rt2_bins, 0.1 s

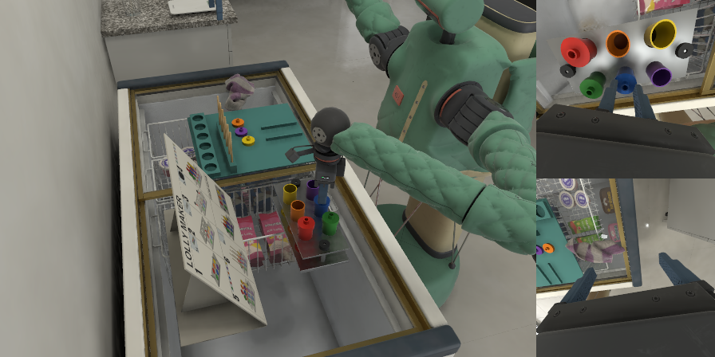R 632 -555 273, 0 0 -100, 0 -100 0, 110. L 573 295 112, 0 0 -100, -45 -89 0, 28. Base. Camera 967 1026 906, -24 -70 -67, -95 32 0

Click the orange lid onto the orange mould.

0 128 128 128 128 128 128 0 129 119 137 128 128 122 189 128 128 128
